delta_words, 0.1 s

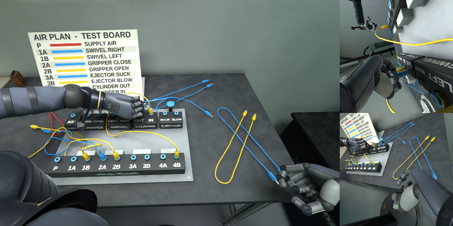R 257 401 108, -81 52 -27, -9 35 93, 13, tips 17 27 107, 18 67 107, 6 43 75, -10 40 66, -21 39 59. L -107 445 425, 53 50 69, -79 -1 61, 0, tips 18 -39 105, 19 -51 107, 7 -44 64, -10 -41 57, -21 -40 52. Base. Head 26 49. Camera 527, 0 75 66, 100 0 0

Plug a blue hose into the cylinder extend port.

R away 3 tipaway 0 close 1t500500500m500500500r500500499l501500501 L left 1 down 14 away 1 tipnear 1 open 1t502482490i504517487m500500499r500498499l500499499 B500500500
